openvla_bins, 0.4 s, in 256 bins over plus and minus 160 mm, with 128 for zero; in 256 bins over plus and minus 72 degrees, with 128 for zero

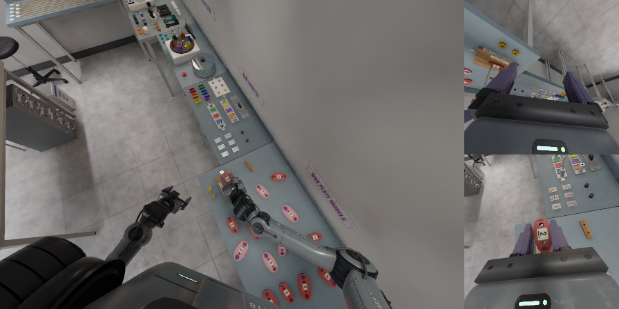R -24 117 797, -34 -46 82, 90 -41 15, 35. L -254 194 784, 9 -8 99, -86 -50 4, 94. Base. Camera 984, 0 -36 -93

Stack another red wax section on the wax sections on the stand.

128 132 134 134 130 127 0 128 128 128 128 128 128 255 128 128 128
